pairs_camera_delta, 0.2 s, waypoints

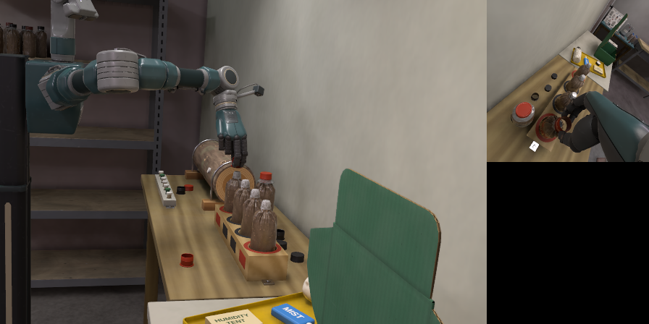R -20 -5 1485, -3 92 39, 28 38 -88, 21, tips 15 28 124, 25 65 126, 6 63 125, -10 43 56, -22 42 51. Base. Camera 489, 7 -98 -20

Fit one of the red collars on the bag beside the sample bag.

position x=+4 y=+10 z=+2 rotation rx=-0.4 ry=+0.1 rz=-0.2 grip=-14 thumb thumb_x=+3 thumb_y=+18 thumb_z=-5 index index_x=-2 index_y=-14 index_z=-5 middle middle_x=+0 middle_y=-5 middle_z=-2 ring ring_x=+1 ring_y=-1 ring_z=+0 little little_x=+1 little_y=-1 little_z=+1 | base forward=+0 left=-1 turn_left=+0.0
